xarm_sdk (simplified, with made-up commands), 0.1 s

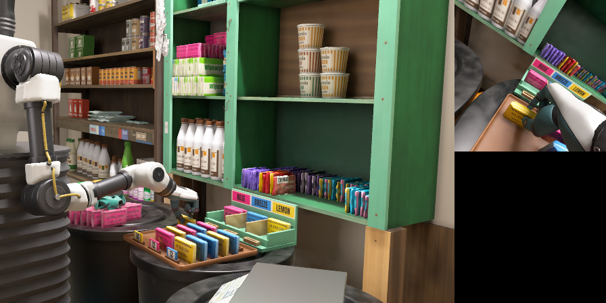R 483 -280 696, 28 7 -96, 94 -21 26, 5, tips 15 32 124, 16 60 125, 7 44 72, -10 40 63, -21 39 57. Base. Camera -635 -1417 1087, 75 65 -11, 66 -75 2
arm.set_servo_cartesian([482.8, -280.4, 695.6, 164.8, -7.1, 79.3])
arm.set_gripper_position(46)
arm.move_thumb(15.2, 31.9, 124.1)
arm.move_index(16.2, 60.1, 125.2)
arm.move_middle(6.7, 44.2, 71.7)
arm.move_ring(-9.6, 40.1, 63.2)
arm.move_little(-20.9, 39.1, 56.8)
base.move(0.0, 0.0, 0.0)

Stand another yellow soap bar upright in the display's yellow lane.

arm.set_servo_cartesian([482.8, -279.9, 703.0, 164.8, -7.1, 79.3])
arm.set_gripper_position(0)
arm.move_thumb(16.0, 45.9, 119.3)
arm.move_index(18.2, 46.0, 120.5)
arm.move_middle(6.7, 44.2, 69.3)
arm.move_ring(-9.7, 40.5, 61.0)
arm.move_little(-20.3, 40.1, 54.7)
base.move(0.1, 0.1, 0.0)
